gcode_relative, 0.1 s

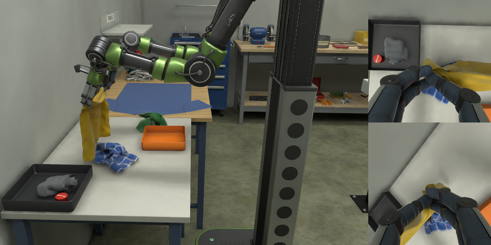R 665 -133 282, 37 0 -93, -65 -71 -26, 0, tips 0 -5 145, 12 4 146, -12 5 147. L 664 88 282, 37 0 -93, -8 -100 -3, 0, tips 0 3 143, 12 -5 145, -12 -3 147. Base. Camera 300 1297 686, 0 -93 -37, -100 -1 1

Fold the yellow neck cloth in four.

T1 G91 G1 X-3.0 Y4.1 Z8.5 A0.0 B-0.4 C0.0 S0.3
T2 G91 G1 X-4.0 Y4.0 Z8.3 A-0.5 B-0.5 C0.5 S0.0
